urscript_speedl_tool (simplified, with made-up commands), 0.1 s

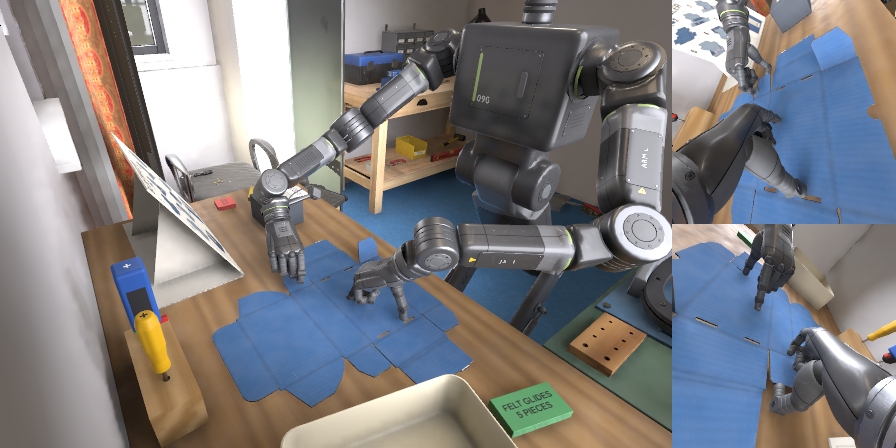R -92 546 675, 7 98 -18, 34 -19 -92, 31, tips 16 15 107, 16 78 107, 6 44 74, -10 40 66, -21 39 60. L 80 541 583, -1 100 -1, 87 1 -50, 75, tips 15 16 121, 15 -105 124, 6 -43 75, -10 -40 66, -21 -39 59. Base. Camera 553, 0 51 86, 100 0 0

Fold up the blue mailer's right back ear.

right: speedl(in_tool([0.014, 0.070, -0.071, -0.17, -0.03, 0.01]), a=5)
right: rq_move(178)
right: set_thumb([0.000, 0.000, 0.000])
right: set_index([0.000, 0.000, 0.000])
right: set_middle([0.000, 0.000, 0.000])
right: set_ring([0.000, 0.000, 0.000])
right: set_little([0.000, 0.000, 0.000])
left: speedl(in_tool([0.003, -0.003, -0.001, 0.00, 0.00, 0.00]), a=5)
left: rq_move(96)
left: set_thumb([0.000, 0.000, 0.000])
left: set_index([0.000, 0.000, 0.000])
left: set_middle([0.000, 0.000, 0.000])
left: set_ring([0.000, 0.000, 0.000])
left: set_little([0.000, 0.000, 0.000])
set_base([0.000, 0.000, 0.00])
